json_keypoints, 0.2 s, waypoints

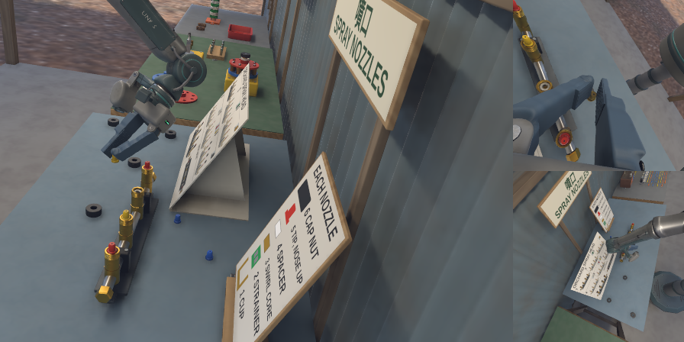R 560 -171 971, -65 -39 -66, -59 80 12, 10. Base. Camera 580 -1077 1460, 29 83 -48, 96 -24 16
{"arm": {"points": [637.1, -124.6, 1049.8, 568.4, -182.8, 969.1, 550.7, -159.2, 972.6]}, "base": [0.0, 0.0, 0.000]}

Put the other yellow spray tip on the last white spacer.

{"arm": {"points": [649.5, -155.8, 1064.6, 599.3, -231.2, 984.8, 577.7, -215.4, 988.0]}, "base": [-0.2, 0.0, 0.000]}
